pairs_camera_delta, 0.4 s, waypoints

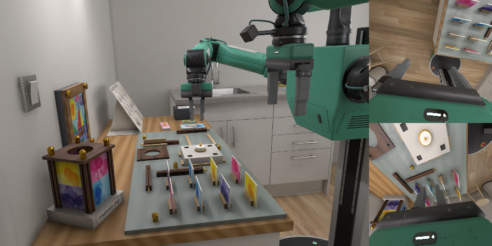R 45 -20 961, 1 100 -3, 100 -2 -8, 24. L 213 -41 571, 3 97 25, -12 -24 96, 110. Base. Camera 1225, -3 -97 -25

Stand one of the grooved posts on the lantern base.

R: position x=-7 y=+15 z=-28 rotation rx=-3.1 ry=+24.5 rz=+7.4 | L: position x=+0 y=+0 z=+0 | base forward=+0 left=+0 turn_left=+0.0
